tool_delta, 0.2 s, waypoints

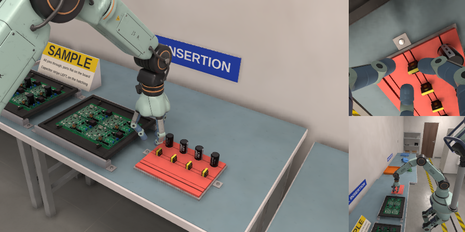R -36 611 845, 1 100 -1, 100 -1 -2, 31, tips 0 -24 146, 20 12 146, -20 12 146. Base. Camera 682, 2 54 84, 100 -4 0

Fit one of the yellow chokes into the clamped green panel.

R496507503500500518499t500500500i499500500m499500500 B500500500
